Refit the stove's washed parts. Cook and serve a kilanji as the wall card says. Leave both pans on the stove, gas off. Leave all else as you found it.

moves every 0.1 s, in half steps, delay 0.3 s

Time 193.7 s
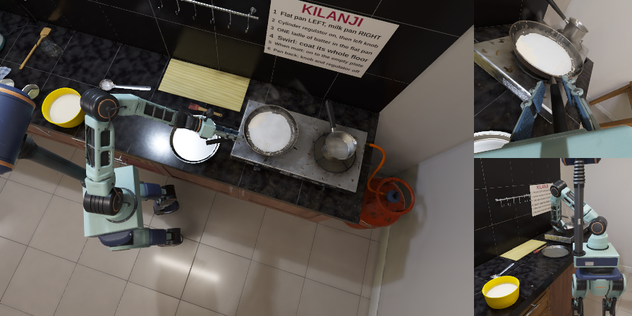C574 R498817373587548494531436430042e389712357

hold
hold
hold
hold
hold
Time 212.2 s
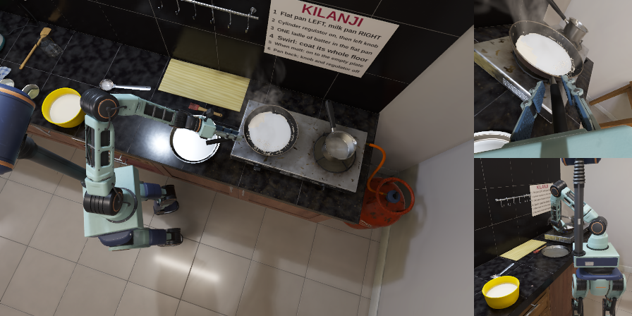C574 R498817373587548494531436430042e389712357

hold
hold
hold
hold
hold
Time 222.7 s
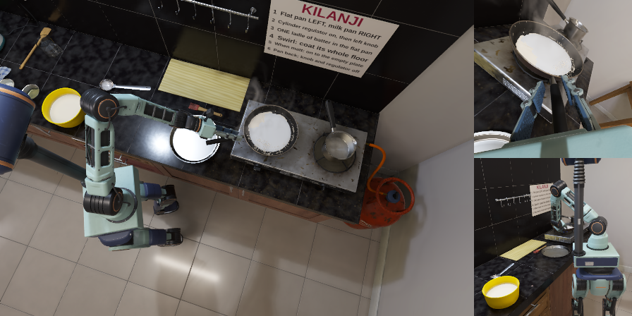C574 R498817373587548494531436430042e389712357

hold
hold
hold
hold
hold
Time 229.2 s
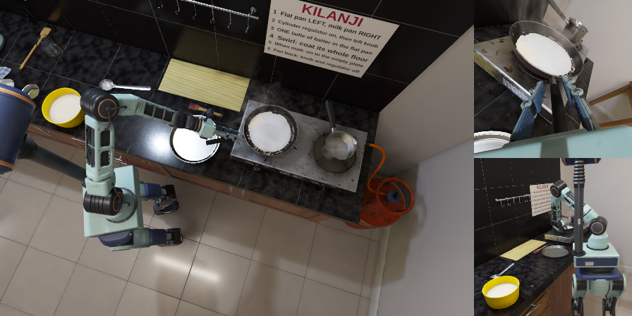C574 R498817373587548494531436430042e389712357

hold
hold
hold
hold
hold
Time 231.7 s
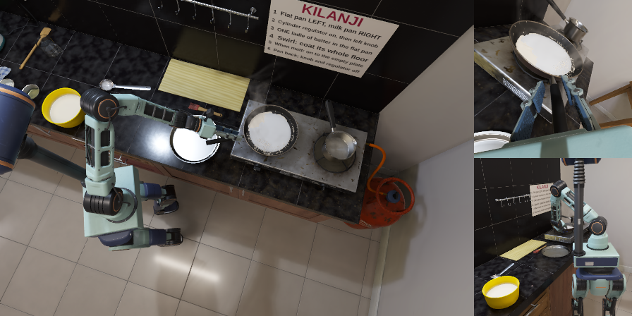C574 R498817373587548494531436430042e389712357

hold
hold
hold
hold
hold
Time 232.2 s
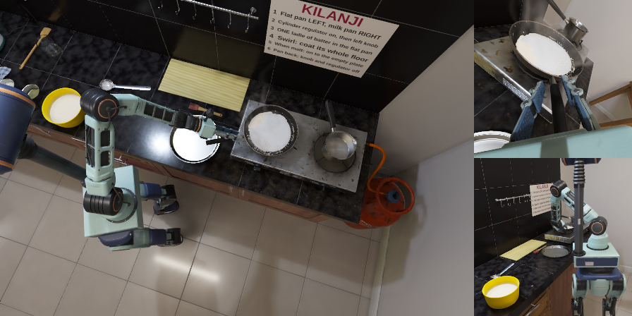C574 R498817373587548494531436430042e389712357

hold
hold
hold
hold
hold
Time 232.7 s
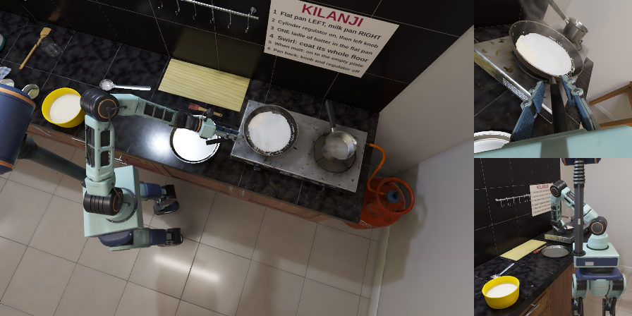C574 R498817373587548494531436430042e389712357

hold
hold
hold
hold
hold
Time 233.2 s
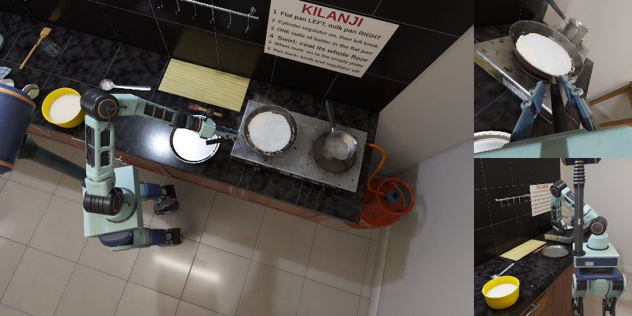C574 R498817373587548494531436430042e389712357

hold
hold
hold
hold
hold
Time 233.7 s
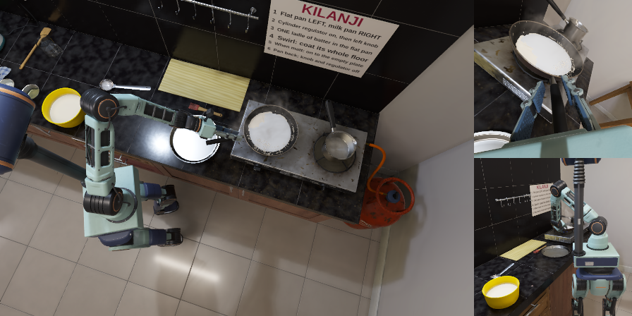C574 R498817373587548494531436430042e389712357

hold
hold
hold
hold
hold
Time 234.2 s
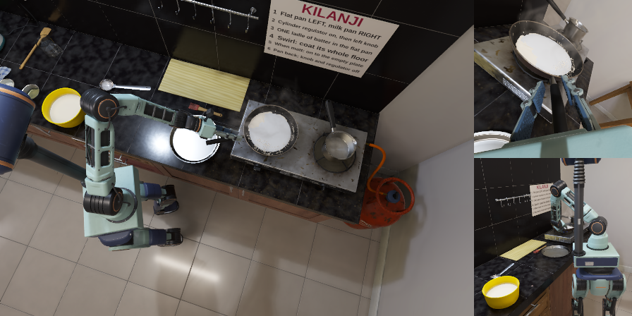C574 R498817373587548494531436430042e389712357

hold
hold
hold
hold
hold
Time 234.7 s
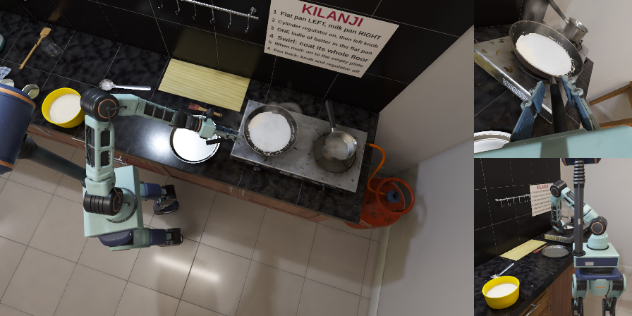C574 R498817373587548494531436430042e389712357

hold
hold
hold
hold
hold
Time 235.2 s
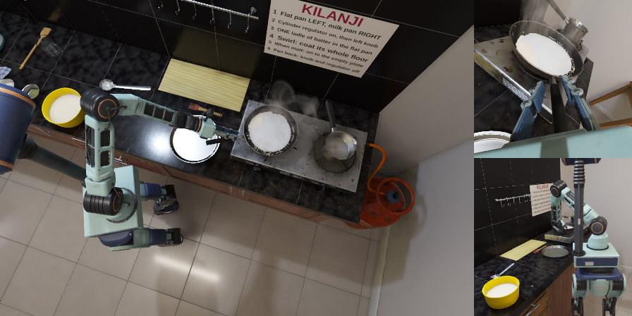C574 R498817373587548494531436430042e389712357

hold
hold
hold
hold
hold
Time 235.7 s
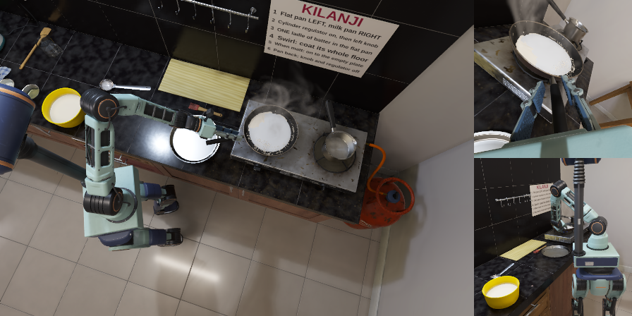C574 R498817373587548494531436430042e389712357

hold
hold
hold
hold
hold
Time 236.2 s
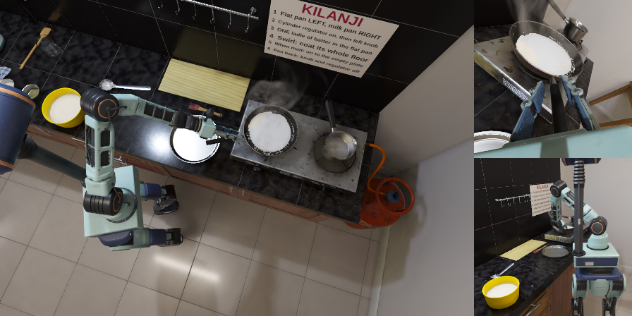C574 R498817373587548494531436430042e389712357

hold
hold
hold
hold
hold
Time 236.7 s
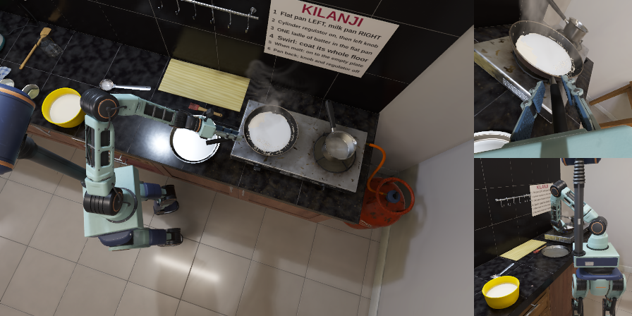C574 R498817373587548494531436430042e389712357

hold
hold
hold
hold
hold
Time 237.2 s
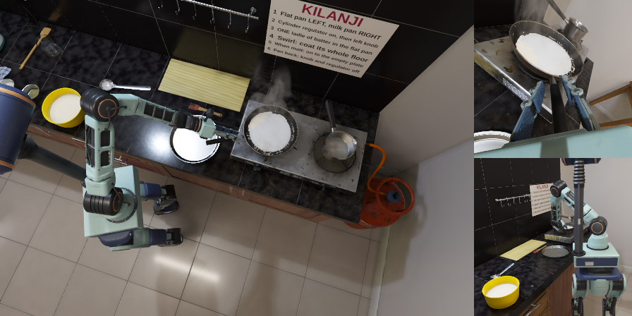C574 R498817373587548494531436430042e389712357

hold
hold
hold
hold
hold
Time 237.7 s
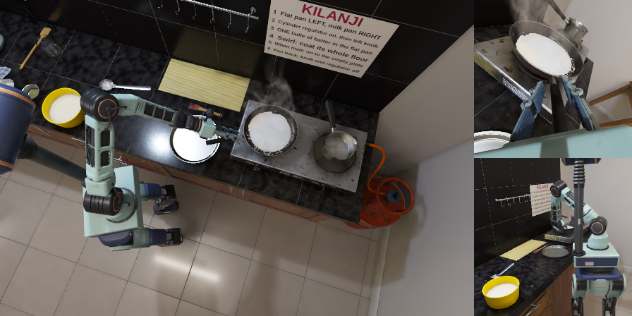C574 R498817373587548494531436430042e389712357

hold
hold
hold
hold
hold
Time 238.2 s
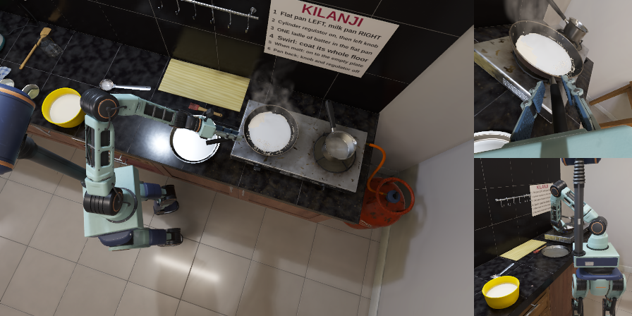C574 R498817373587548494531436430042e389712357

hold
hold
hold
hold
hold
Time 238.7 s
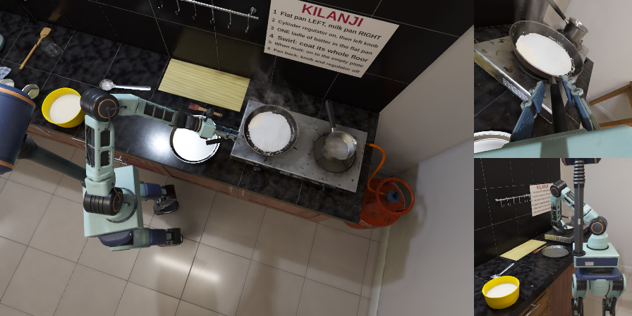C574 R498817373587548494531436430042e389712357

hold
hold
hold
hold
hold
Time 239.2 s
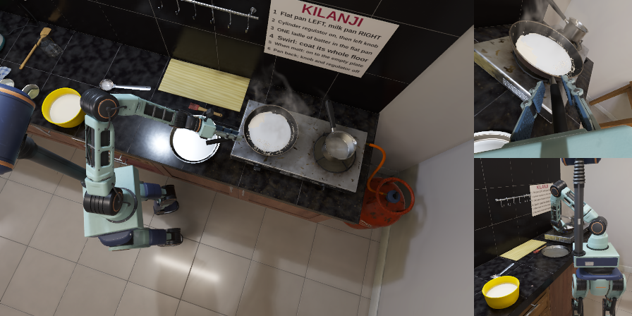C574 R498817373587548494531436430042e389712357

hold
hold
hold
hold
hold
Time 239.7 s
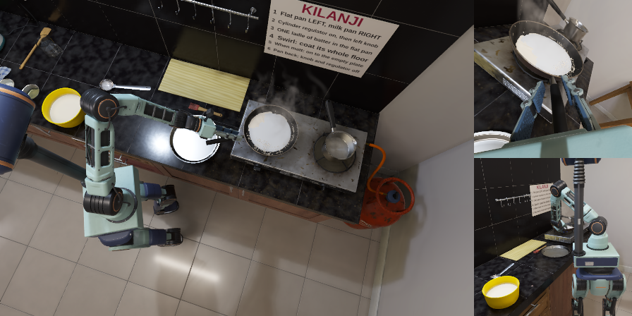C574 R498817373587548494531436430042e389712357

hold
hold
hold
hold
hold
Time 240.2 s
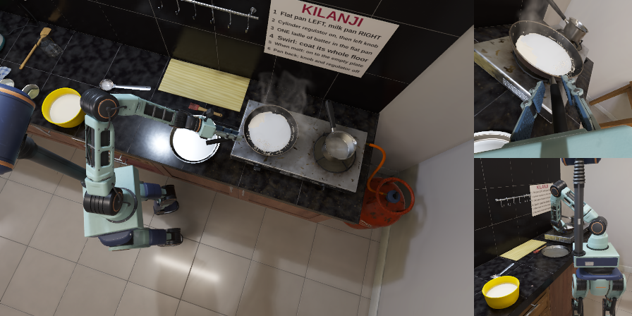C574 R498817373587548494531436430042e389712357

hold
hold
hold
hold
hold
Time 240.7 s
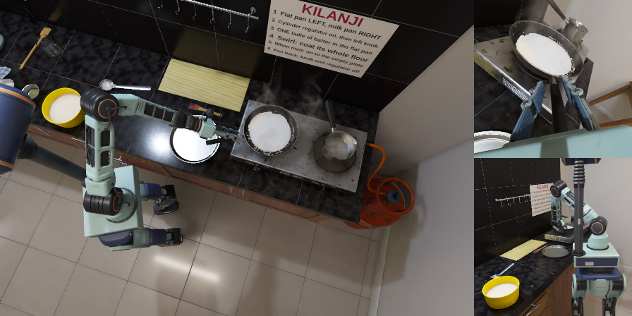C574 R498817373587548494531436430042e389712357

hold
hold
hold
hold
hold
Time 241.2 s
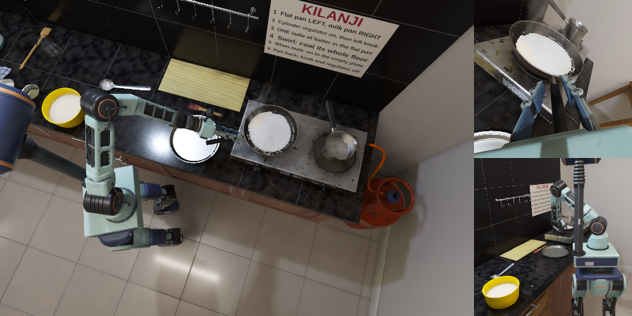C574 R498817373587548494531436430042e389712357

hold
hold
hold
hold
hold
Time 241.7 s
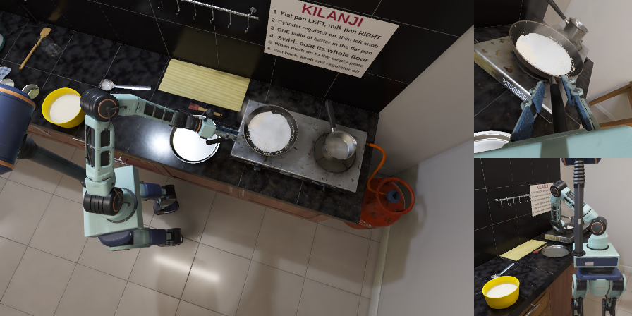C574 R498817373587548494531436430042e389712357

hold
hold
hold
hold
hold
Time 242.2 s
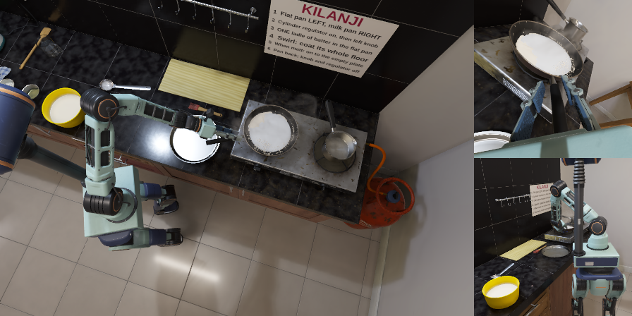C574 R498817373587548494531436430042e389712357

hold
hold
hold
hold
hold
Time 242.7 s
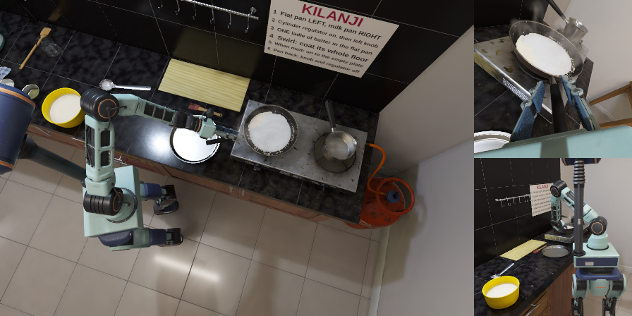C574 R498817373587548494531436430042e389712357

hold
hold
hold
hold
hold
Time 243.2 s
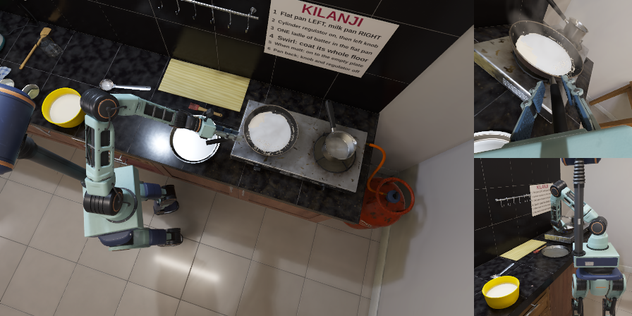C574 R498817373587548494531436430042e389712357

hold
hold
hold
hold
hold
